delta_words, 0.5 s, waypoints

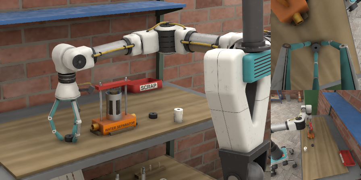R -234 611 1475, 0 100 0, -36 0 -93, 44, tips 0 -28 199, 25 15 199, -25 14 200. Base. Camera 637, 0 29 96, 100 1 0

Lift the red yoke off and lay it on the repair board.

R right 8 up 97 away 6 cw 25 open 5t500497500i502501500m497501500 B500500500
